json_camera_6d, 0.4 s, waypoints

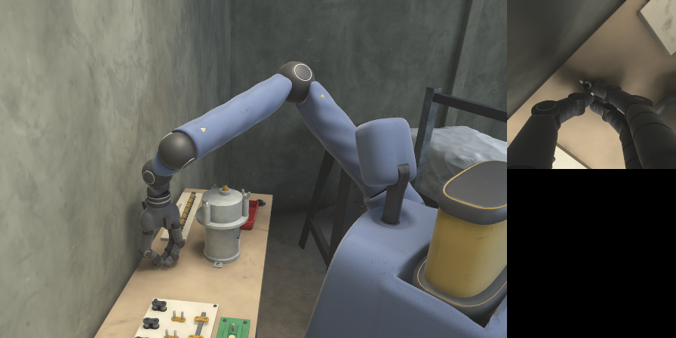R -255 253 1123, -4 92 38, 78 -21 59, 0, tips 0 -8 176, 15 10 178, -15 8 177. Base. Camera 695, 4 -92 -38
{"arm": {"position": [-0.255, 0.253, 1.123], "rotation": [-0.625, -0.319, 0.713, 0.780, -0.211, 0.589], "gripper": 0.000, "thumb": [0.000, -0.008, 0.176], "index": [0.015, 0.010, 0.178], "middle": [-0.015, 0.008, 0.177]}, "base": [0.000, 0.000, 0.000]}

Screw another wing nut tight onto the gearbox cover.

{"arm": {"position": [-0.254, 0.230, 1.114], "rotation": [-0.611, -0.321, 0.723, 0.791, -0.206, 0.577], "gripper": 0.000, "thumb": [0.000, 0.001, 0.172], "index": [0.015, 0.002, 0.175], "middle": [-0.015, 0.004, 0.175]}, "base": [0.000, 0.000, 0.000]}
